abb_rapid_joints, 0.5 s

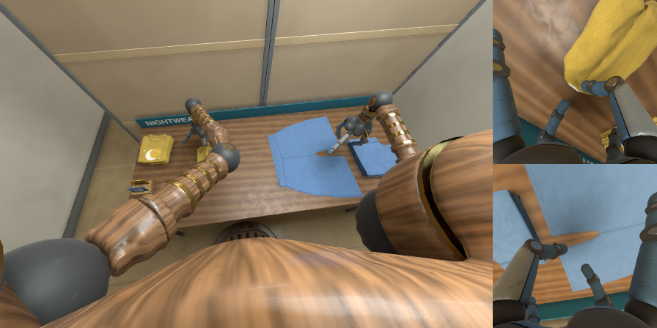R joints 88 53 -83 90 52 -96 -33, 547 -658 189, 0 0 -100, 87 49 0, 45, tips 0 -33 179, 146 0 157, 0 32 179, -146 0 158. L joints -43 55 86 65 -57 -81 -25, 752 145 83, -4 0 -100, -100 3 4, 40, tips 0 30 179, 146 0 158, 0 -30 179, -138 0 165. Torso joints 546. Base. Camera 100 -15 970, 44 -7 -89, -16 -99 0
T_ROB_R: MoveAbsJ [88.3,53.0,-82.6,89.9,52.5,-95.7,-32.6], vmax, fine, tool0;
T_ROB_R: g_MoveTo 45.5;
T_ROB_R: Set_thumb [0.0,-32.7,179.1];
T_ROB_R: Set_index [146.1,0.0,157.2];
T_ROB_R: Set_middle [-0.1,32.4,178.7];
T_ROB_R: Set_ring [-145.5,0.0,157.8];
T_ROB_L: MoveAbsJ [-43.1,55.2,86.0,64.7,-57.2,-80.8,-25.2], vmax, fine, tool0;
T_ROB_L: g_MoveTo 40.4;
T_ROB_L: Set_thumb [0.0,29.9,178.8];
T_ROB_L: Set_index [145.6,0.0,157.7];
T_ROB_L: Set_middle [-0.4,-30.1,178.9];
T_ROB_L: Set_ring [-137.5,0.0,164.8];
Set_torso [545.7];
Set_base [0.0,0.0,0.0];

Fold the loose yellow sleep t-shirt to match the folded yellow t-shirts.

T_ROB_R: g_MoveTo 46.0;
T_ROB_R: Set_thumb [0.0,-32.9,179.2];
T_ROB_R: Set_index [146.3,0.0,157.0];
T_ROB_R: Set_middle [-0.1,32.9,178.9];
T_ROB_R: Set_ring [-145.5,0.0,158.2];
T_ROB_L: MoveAbsJ [-47.5,54.7,84.7,79.4,-54.0,-88.2,-43.8], vmax, fine, tool0;
T_ROB_L: g_MoveTo 48.3;
T_ROB_L: Set_thumb [0.0,33.8,178.8];
T_ROB_L: Set_index [145.9,0.0,157.4];
T_ROB_L: Set_middle [-0.4,-34.2,178.9];
T_ROB_L: Set_ring [-143.0,0.0,159.8];
Set_base [0.1,0.1,0.0];
